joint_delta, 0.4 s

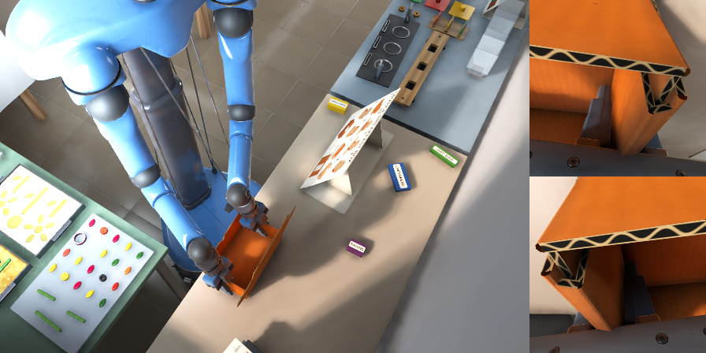R joints 5 -4 95 6 -67 -25, 501 -230 27, 43 6 -90, -30 95 -8, 17. L joints -44 3 89 -22 -82 61, 427 -4 25, 37 16 -91, -29 96 5, 18. Torso joints 715. Base. Camera 896 -393 1507, -37 32 -87, 68 73 -2

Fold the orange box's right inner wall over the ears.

R503485517515500501521 L484491508474500521520 T497 B500500500
